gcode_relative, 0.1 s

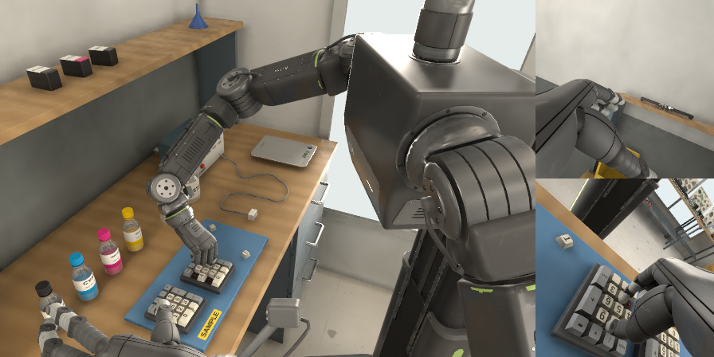R 419 -119 59, 5 7 -100, -84 54 0, 14, tips 13 20 105, 13 57 105, 6 37 60, -8 34 54, -18 33 48. L 446 284 423, 51 -82 -26, -82 -38 -42, 81, tips 13 10 103, 18 -89 104, 3 -89 105, -11 -90 102, -24 -88 86. Base. Camera 323 513 732, -7 -82 -57, -100 6 3

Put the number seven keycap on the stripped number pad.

T1 G91 G1 X-1.4 Y-21.6 Z-0.3 A2.2 B-2.2 C-4.2 S17.6
T2 G91 G1 X-0.1 Y-0.6 Z0.2
